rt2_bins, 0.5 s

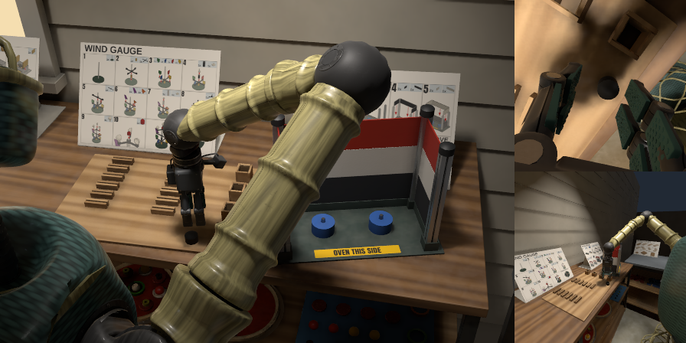R 581 49 88, 0 0 -100, -87 -50 0, 51. Base. Camera -322 -611 1040, 70 38 -61, 45 -89 -3

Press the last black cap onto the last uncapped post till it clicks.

0 126 128 123 128 128 128 140 128 128 128
